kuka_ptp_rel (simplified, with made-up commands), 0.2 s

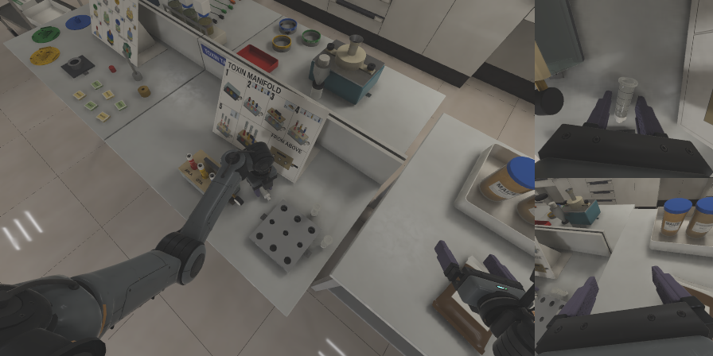R joints 94 81 -122 128 -9 -35 -86, 512 -307 279, 80 17 -58, 21 -98 0, 94. L joints 22 0 9 67 -45 -91 -80, 532 229 20, -3 -5 -100, 89 -46 0, 42. Torso joints 763. Base. Head 29 63. Camera 215 31 836, 40 22 -89, 49 -87 0

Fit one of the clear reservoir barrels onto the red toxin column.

L: PTP_REL {A1 0.03, A2 0.51, A3 -0.84, A4 -0.91, A5 0.45, A6 1.14, A7 0.12}
